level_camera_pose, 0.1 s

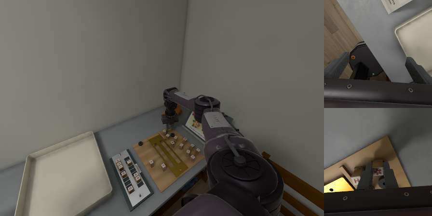R 55 631 636, 0 100 0, 98 0 22, 19. L -469 374 -33, 0 100 0, -1 0 100, 110. Base. Camera 667, 0 58 82, 100 0 0
R514658409500600500598500522019 L383594242500600500499500600110 B500500500

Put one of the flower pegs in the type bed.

R514657409500600500598500522000
